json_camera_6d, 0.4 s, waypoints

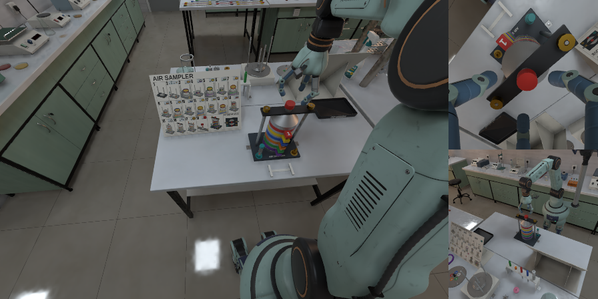R 250 -193 555, 0 55 83, -35 -78 52, 70, tips 0 -44 146, 37 21 146, -37 21 146. Base. Head -12 56. Camera 679, 0 -56 -83
{"arm": {"position": [0.250, -0.193, 0.555], "rotation": [-0.937, 0.290, -0.194, -0.349, -0.782, 0.517], "gripper": 0.070, "thumb": [0.000, -0.044, 0.146], "index": [0.037, 0.021, 0.146], "middle": [-0.037, 0.021, 0.146]}, "base": [0.000, 0.000, 0.000], "head": [-0.210, 0.977]}

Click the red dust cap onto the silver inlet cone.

{"arm": {"position": [0.254, -0.170, 0.505], "rotation": [-0.937, 0.289, -0.195, -0.349, -0.781, 0.519], "gripper": 0.080, "thumb": [0.000, -0.048, 0.146], "index": [0.042, 0.024, 0.146], "middle": [-0.042, 0.024, 0.146]}, "base": [0.000, 0.000, 0.000], "head": [-0.210, 0.977]}
